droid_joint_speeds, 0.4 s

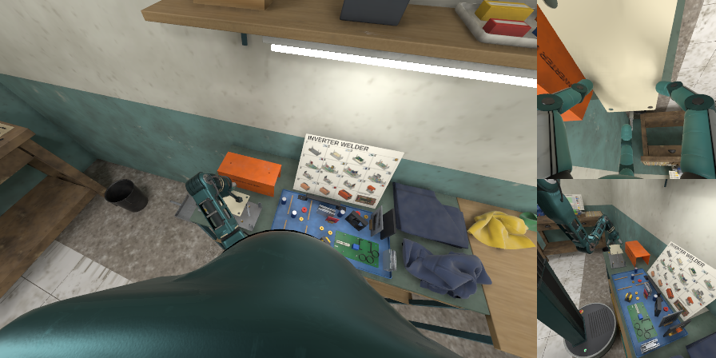R joints -47 16 100 -33 -99 -89, 418 303 137, 14 33 -93, -68 71 15, 97, tips 0 -63 152, 49 28 153, -44 25 153. Torso joints 783. Base. Camera 98 14 844, 53 10 -84, 19 -98 0

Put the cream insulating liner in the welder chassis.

[0.00, -0.05, -0.18, 0.01, 0.19, 0.13, 0.44, 0.000, 0.000, 0.000, 0.000, 0.000, 0.000, 0.000, 0.000, 0.000, 0.000, 0.000, 0.000, 0.000]
